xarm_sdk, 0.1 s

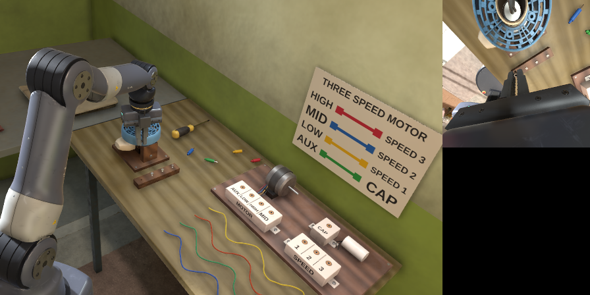R 545 -89 138, 2 -1 -100, 54 -84 2, 7. Base. Camera -387 -394 869, 80 5 -60, 17 -98 14
arm.set_servo_cartesian([544.9, -88.9, 137.5, 179.0, -0.5, 32.7])
arm.set_gripper_position(58)
base.move(0.0, 0.0, 0.0)

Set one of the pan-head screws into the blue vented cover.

arm.set_servo_cartesian([561.7, -81.0, 149.9, 179.0, -0.5, 23.7])
arm.set_gripper_position(0)
